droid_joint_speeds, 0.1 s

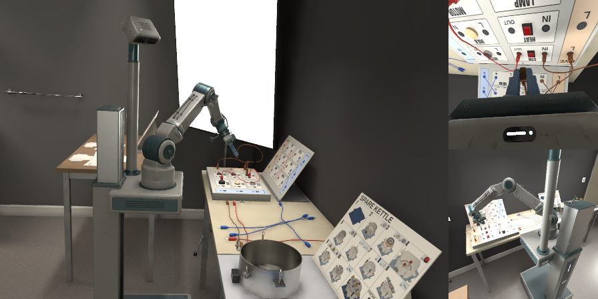R joints -49 48 19 80 -56 65 94, 470 479 164, 52 -23 -82, 9 97 -21, 11. Torso joints 558. Base. Camera 170 -1601 683, 11 97 -23, 99 -9 7

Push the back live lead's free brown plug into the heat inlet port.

[-0.43, 0.33, -0.33, -0.13, -0.28, -0.02, 1.17, 1.00, 0.000, 0.000, 0.000, 0.00]
